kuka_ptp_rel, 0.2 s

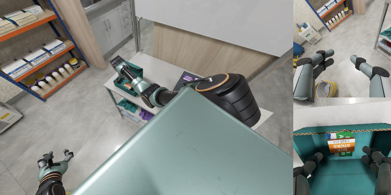R joints 36 4 59 -8 -91 -17, 613 -322 75, 5 -20 -98, 97 24 0, 90, tips 0 -54 146, 12 53 147, -12 53 147. L joints -33 0 138 0 -53 60, 420 237 171, 79 0 -62, -31 -87 -39, 36, tips 0 27 145, 12 -26 146, -12 -26 146. Torso joints 821. Base. Head -43 58. Camera 102 -47 748, 38 -36 -85, -69 -73 0

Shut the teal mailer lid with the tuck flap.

R: PTP_REL {A1 -0.05, A2 0.00, A3 0.18, A4 0.00, A5 -0.13, A6 -0.01}
R: GRIP(90.4)
L: GRIP(35.3)
